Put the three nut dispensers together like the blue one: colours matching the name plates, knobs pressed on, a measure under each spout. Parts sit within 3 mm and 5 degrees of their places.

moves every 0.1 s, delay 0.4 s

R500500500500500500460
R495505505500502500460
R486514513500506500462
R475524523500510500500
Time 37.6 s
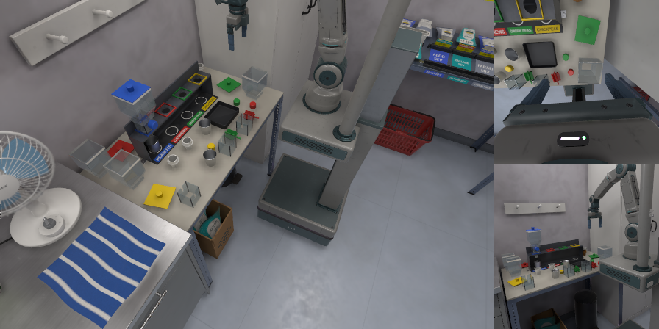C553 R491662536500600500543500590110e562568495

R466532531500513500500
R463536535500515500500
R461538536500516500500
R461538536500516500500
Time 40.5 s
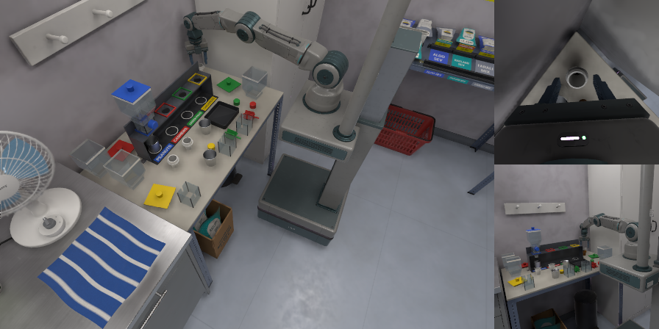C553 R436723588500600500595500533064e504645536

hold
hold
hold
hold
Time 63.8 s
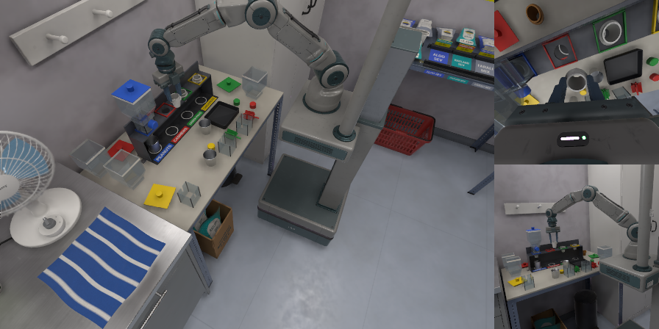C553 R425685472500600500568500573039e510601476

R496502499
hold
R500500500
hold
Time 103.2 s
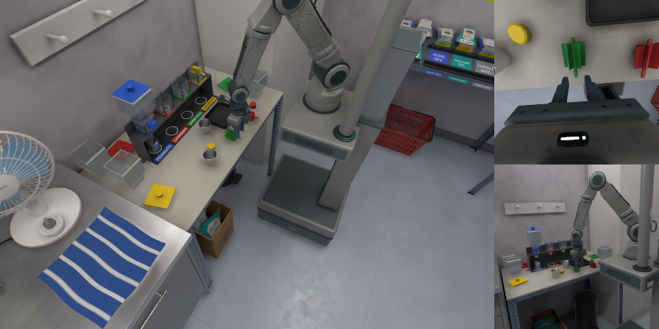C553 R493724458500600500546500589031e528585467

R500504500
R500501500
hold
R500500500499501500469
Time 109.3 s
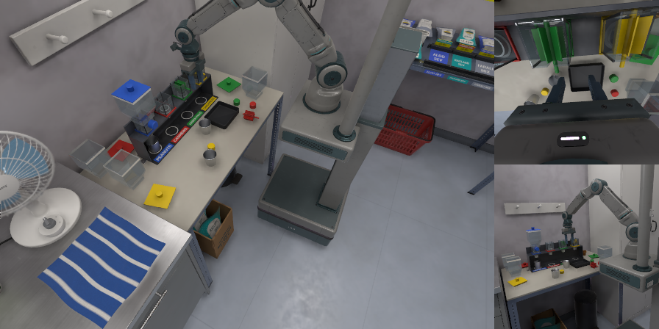C553 R449692501505600497546500589056e522588491

R539536522498499494500
R532532518498500496500
R522525513499500497500
R514518509499500498500
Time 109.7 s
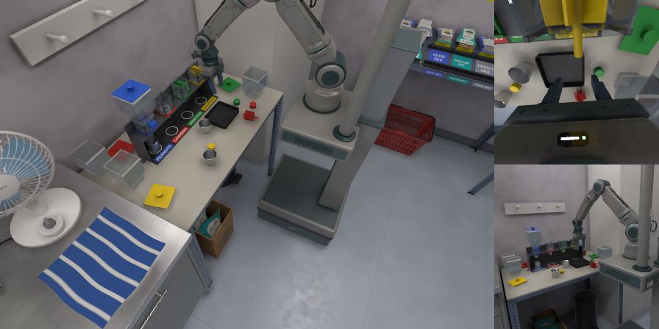C553 R470707513515599492544500590056e522588499

R508512505
R505507503500500499500
R502503501
R500501500
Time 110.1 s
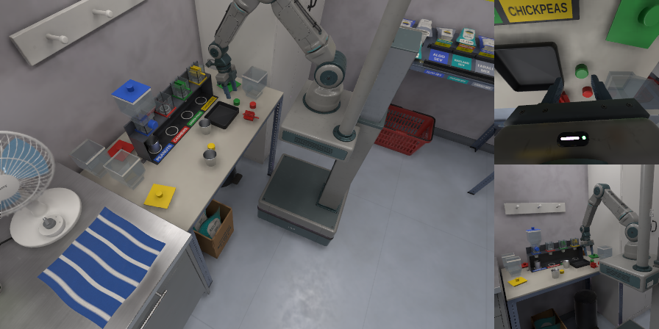C553 R484721521522597489544500590056e519593507

hold
hold
R500500500
hold
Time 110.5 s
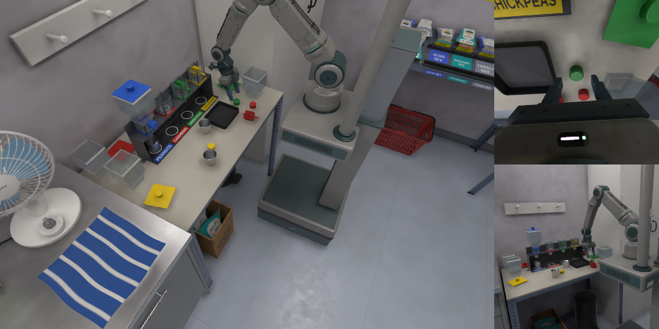C553 R486725523523597489544500590056e518595508

R501502500
R502510499
R504519498
R504522498
R504519498
R502512499
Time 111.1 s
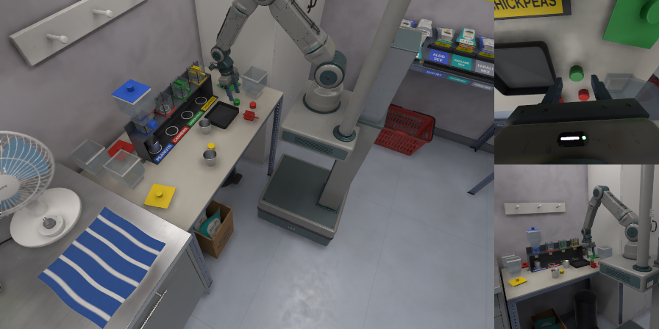C553 R486725523523597489544500590056e518595508

R501505500
hold
hold
R500500500500500500469
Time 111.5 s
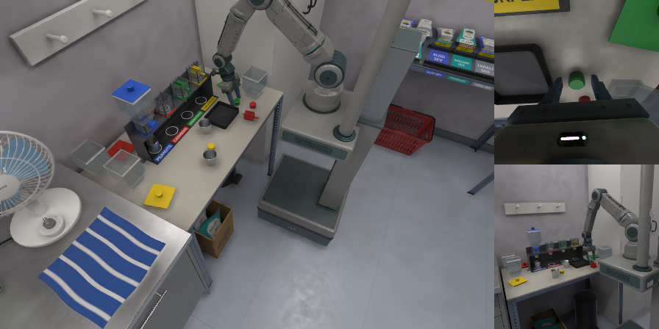C553 R488733522524597489544500590056e514600510

hold
hold
hold
hold
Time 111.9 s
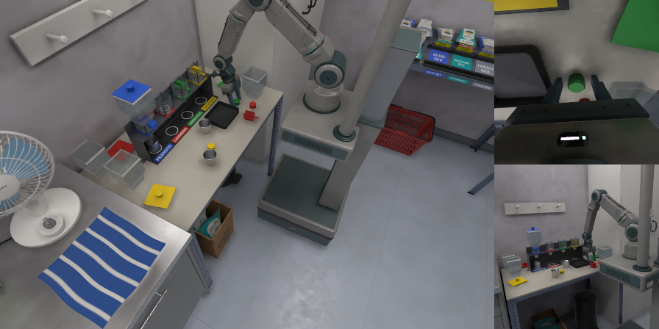C553 R488735522523597489544500590056e513601510

hold
R498487497501500503500
R494475494503500507500
R486473488507500514500
R478479483511501521500
R473483480513501525500
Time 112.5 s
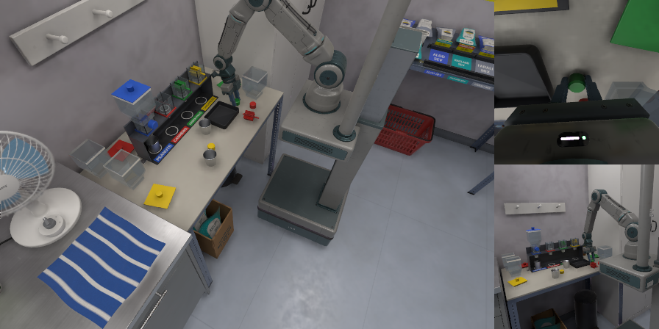C553 R488735522523597489544500590033e513601510

R473485480514500526500
R473486480514500526500
R472485479513501527500
R472483478513501527500
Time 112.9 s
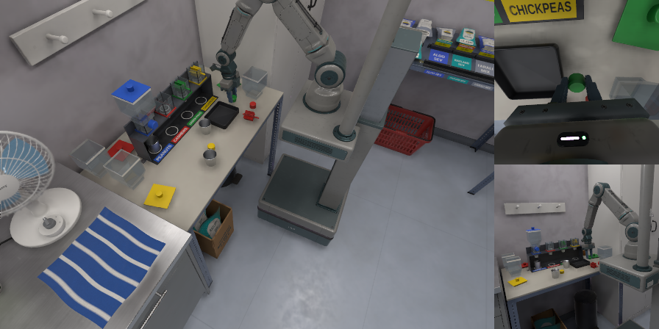C553 R482725517504600498544500590033e521590502

R473482479514500527500
R473480479514500527500
R474479480514501526500e500518446
R475476480514501526500
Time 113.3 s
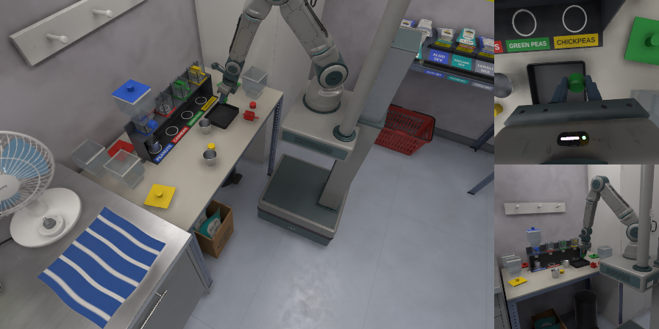C553 R471719508467593518545499589033e525585482

R476473479514500526500
R478469480512500524500
R481467484510500521500
R483473491507500515500
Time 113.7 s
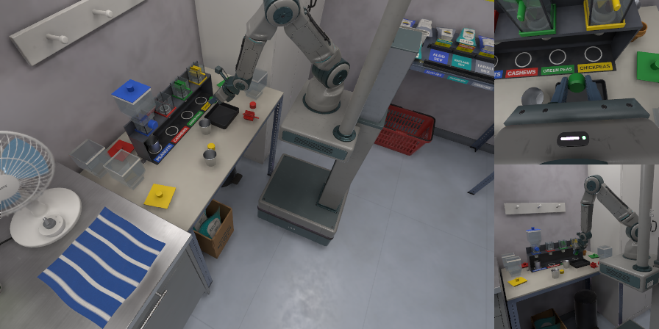C553 R459710499435568534546499589033e526590458

R485481496505500509500
R488491500503500504500
R492497502501500502500
R496499502
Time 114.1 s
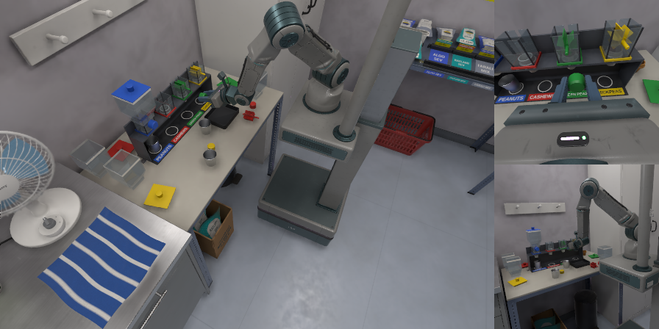C553 R450698491417535543546500589033e527597441

hold
R500500501
hold
hold
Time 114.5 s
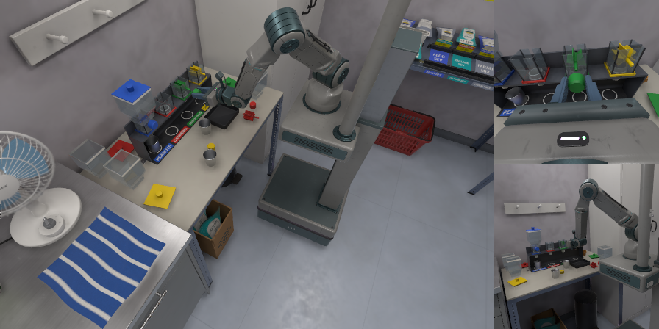C553 R445692490415526545547500588033e527599439

hold
R494498504
R487497507
R486497508
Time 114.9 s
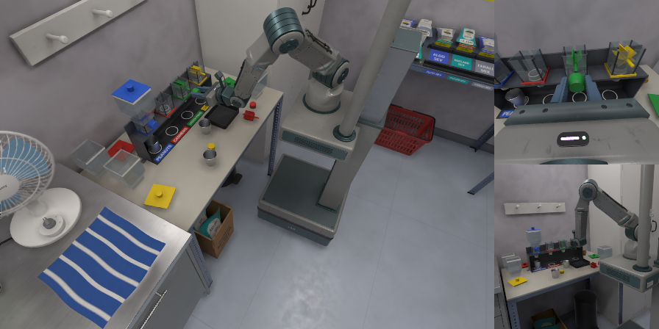C553 R445692491414526545547500588033e527599440

R489498506
R491499505
R492500505
R492500505
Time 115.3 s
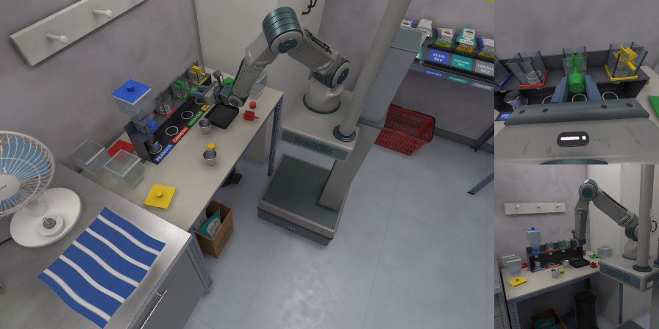C553 R442692492415526545547500588033e526599441

R492499504
R492499504
R491499505
R490500506
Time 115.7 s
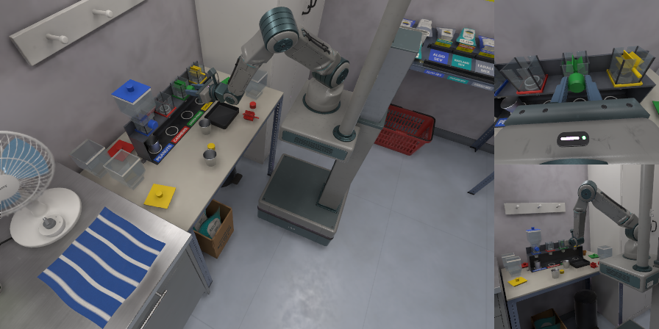C553 R438692494415526545547500589033e524600442

R490500506
R491499506
hold
R491499506500500501490
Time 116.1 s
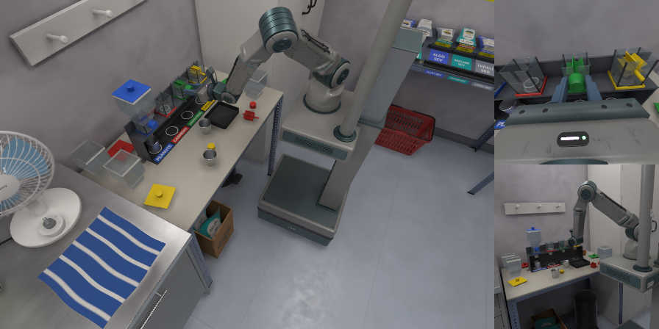C553 R436691495415526545547500589033e523600443

hold
hold
hold
R491499506
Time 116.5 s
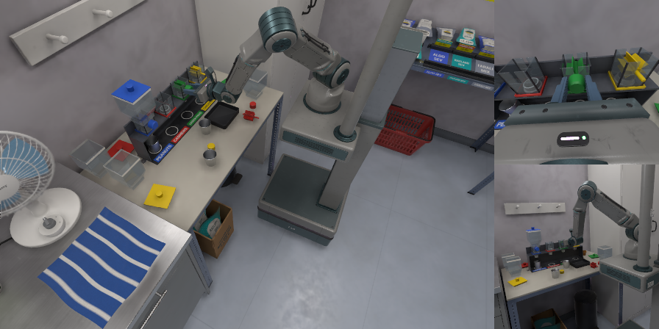C553 R436692495415527545546500589032e523600444

hold
R491499505
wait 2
R495499504
R499499502
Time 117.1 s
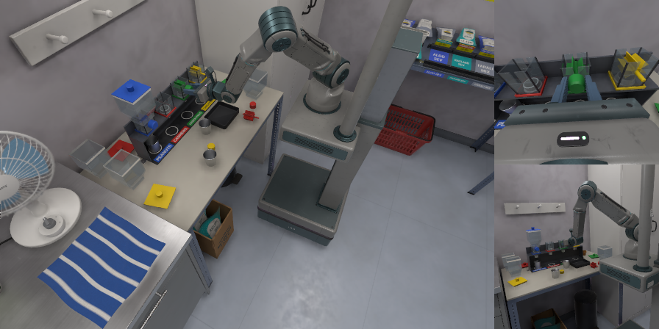C553 R436692495415527544546500589032e523600444

R503499500
R506499498
hold
R503500498
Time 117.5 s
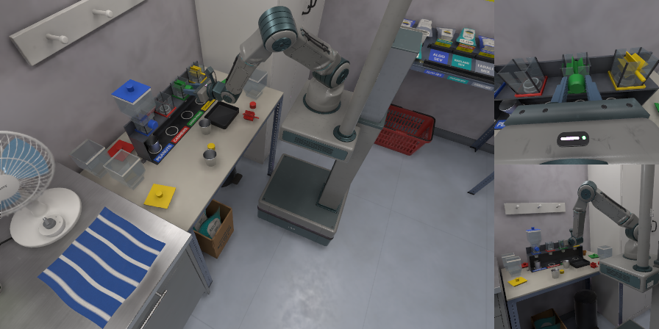C553 R436692495415527545546500589032e523600444

hold
hold
R499500500e500501498
R496500501e499502499
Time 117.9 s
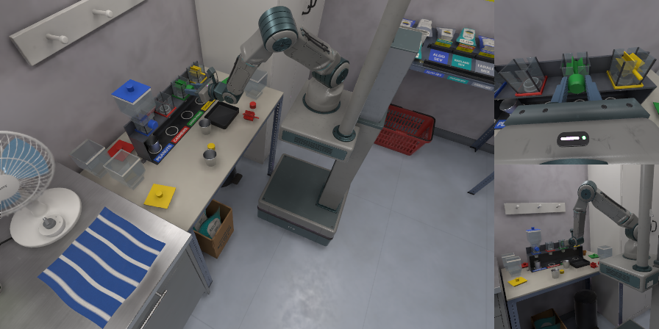C553 R437691495414526545547500588032e523599443

R496500502e499501500
R499500503500500500516
hold
hold
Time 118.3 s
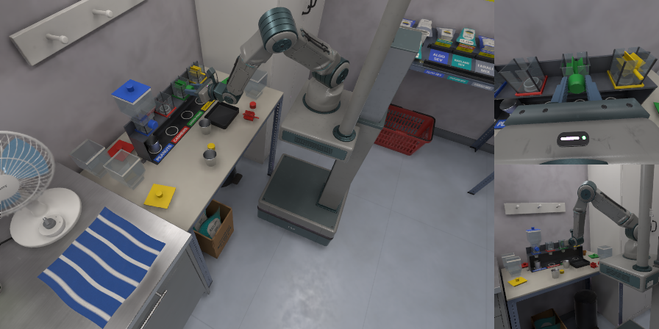C553 R437691495414526545547500589032e523600443

hold
R502500499
R513499493
R526498487500500499500
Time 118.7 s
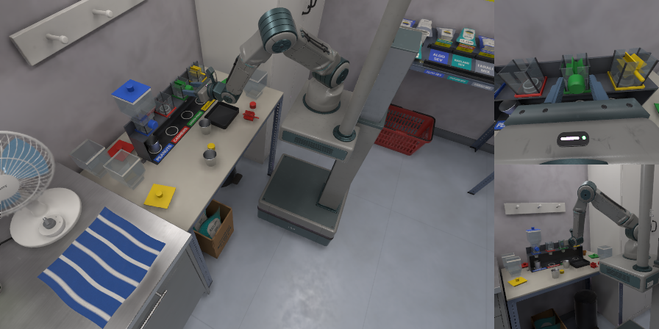C553 R436691495414526545546500589048e523600443

R538505486498500493500
R545516490497501486500
R549527495495502478500
R551533498493502473492
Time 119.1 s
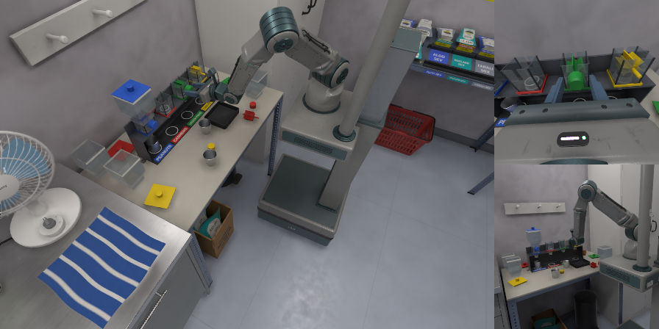C553 R440691493415526545546500589048e524599442

R553532500492502470500
R554528501492502469500
R555525500492502469500
R555523500492502469500
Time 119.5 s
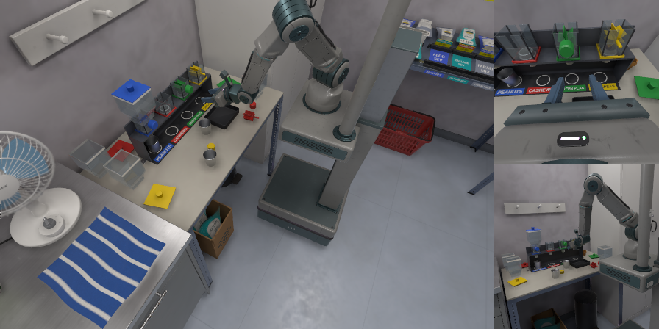C553 R459699489424548544547494588044e533592443

R555521499492501469500
R554518498492501469500
R550515499492501472500e499512481
R543512499493501476500e492509493
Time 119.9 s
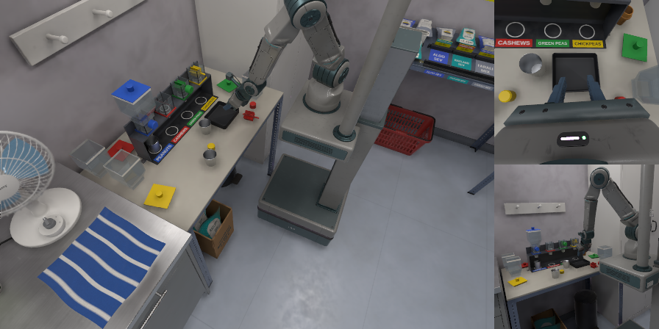C553 R482711490454580539544483588040e540584447

R532509501495501482500
R521506500497501488500
R512504500498500493500
R507502501499500495500
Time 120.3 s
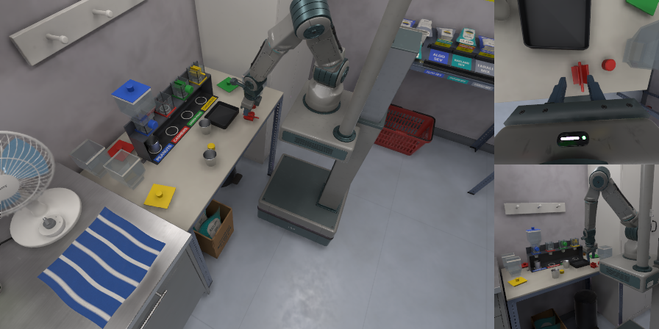C553 R504718489491595529536476590040e543587439

R504501501
hold
hold
R500500500
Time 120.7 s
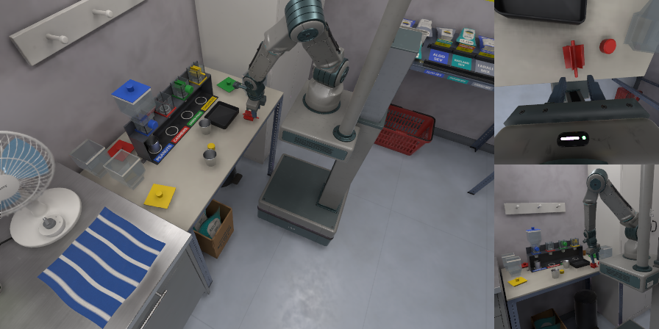C553 R512720489507597525533475591040e540589439

hold
hold
R501509502500500500490
R502518504
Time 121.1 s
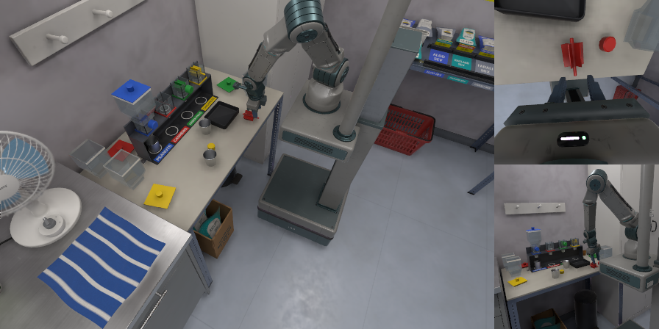C553 R513720489508597525533474591040e540590438

R502521505
R501519504
R501516503
R501514502
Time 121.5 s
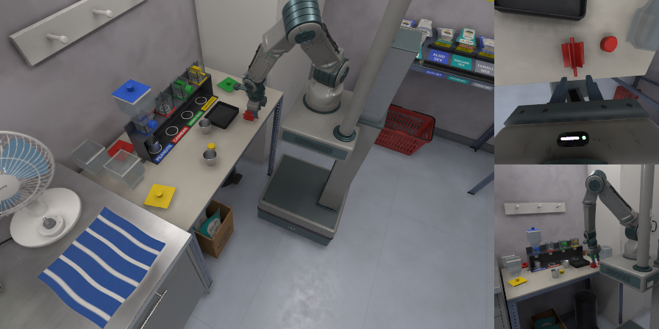C553 R513723489508597525533474591030e538591439

R501509502
R500504501
R500501500
hold
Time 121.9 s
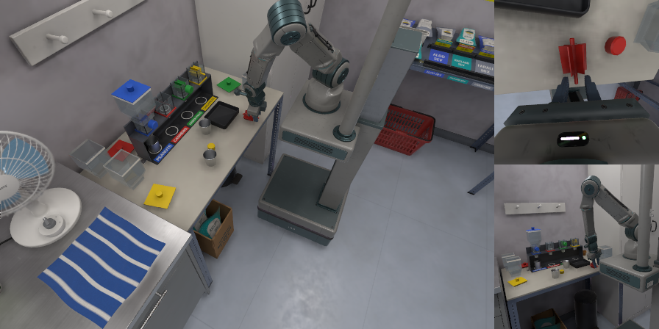C553 R514731491509597525533474591030e529594443

hold
R500500500500500500470
hold
hold
hold
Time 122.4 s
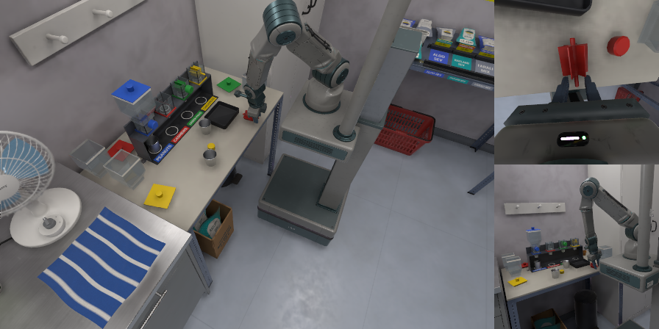C553 R514733491509597525533474591030e526596445

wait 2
R498486500
R493472498499500500500
R479464493498501501500
R464462489497502502500e526492485
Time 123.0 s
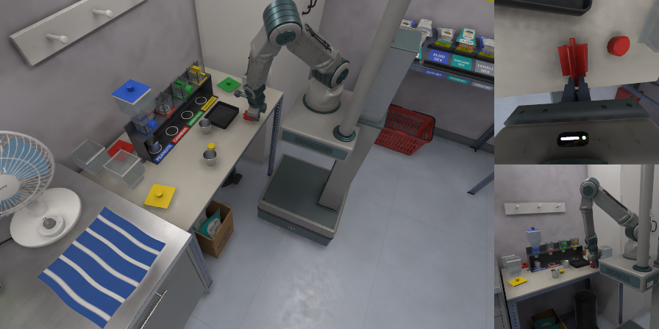C553 R514733491509597525533474591007e526596445

R454462487496503502500e518495489
R452462486496502502500
R450463486496502502500
R450463485495503502500
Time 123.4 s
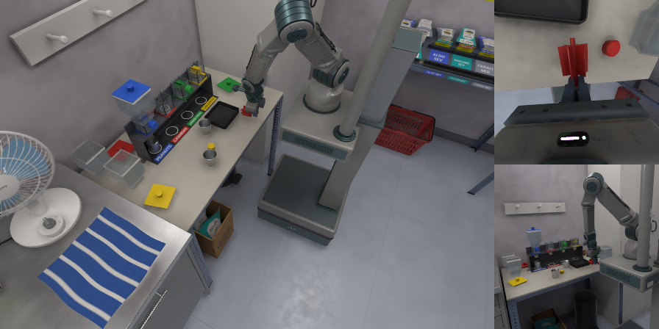C553 R510723490508597523533476591007e535591441

R451464485495503502500
R451464486495502502500
R450464486496502502500e488506503
R449465486496502502500e484510503
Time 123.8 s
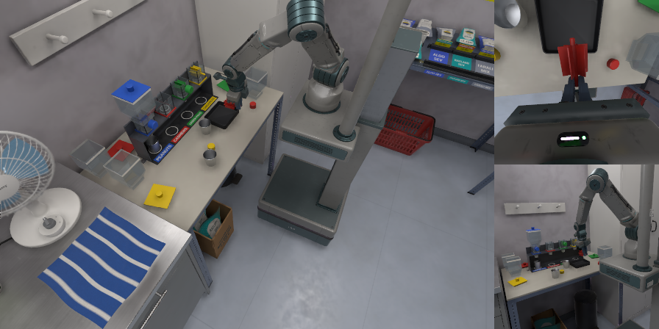C553 R490707484506598517537482591007e540589438

R448467485495502502500e479512505
R446470487495503502500
R444476487496503503500
R443483488497502502500
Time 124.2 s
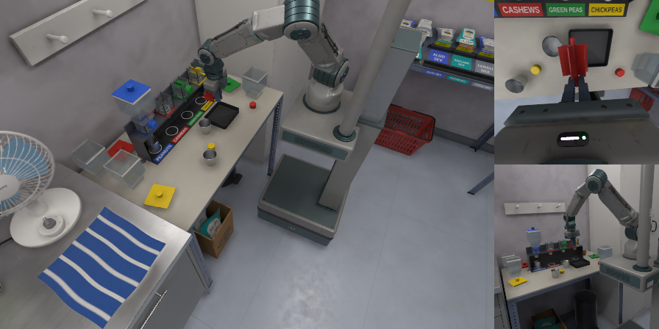C553 R469691478504599510541489591007e537590440

R447490489497501502500
R452497492497501502500
R465502495
R476505496
